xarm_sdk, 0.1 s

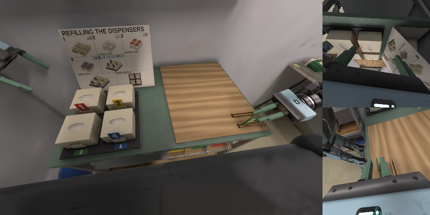R 346 -422 935, 1 83 -56, 100 -1 1, 22. L 592 428 1026, 0 -57 -82, 98 -15 10, 110. Base. Head -8 55. Camera 184 -10 1303, 57 -8 -82, -14 -99 0
right.set_servo_cartesian([345.9, -422.2, 935.4, 179.4, -56.0, 90.2])
right.set_gripper_position(171)
left.set_servo_cartesian([591.6, 428.4, 1025.7, 173.0, 34.2, 77.5])
left.set_gripper_position(847)
base.move(0.0, 0.0, 0.0)
head.move(-7.9, 54.9)

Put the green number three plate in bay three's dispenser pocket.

right.set_servo_cartesian([346.8, -422.9, 920.2, 179.3, -55.9, 90.2])
base.move(0.0, 0.1, 0.0)
